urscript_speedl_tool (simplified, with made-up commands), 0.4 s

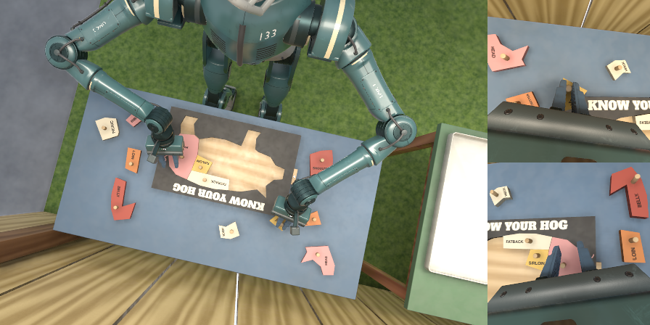R -240 1152 86, -1 84 -54, -100 0 2, 31. L 132 1151 -116, -21 83 -52, -92 0 38, 11. Base. Camera 1245, 1 100 8, 100 -1 0

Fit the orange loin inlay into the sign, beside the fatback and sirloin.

right: speedl(in_tool([-0.007, 0.107, -0.003, 0.34, -0.04, -0.53]), a=5)
right: rq_move(182)
left: speedl(in_tool([-0.091, 0.094, -0.062, -0.38, 0.00, 0.57]), a=5)
left: rq_move(242)
set_base([0.000, 0.000, 0.000])
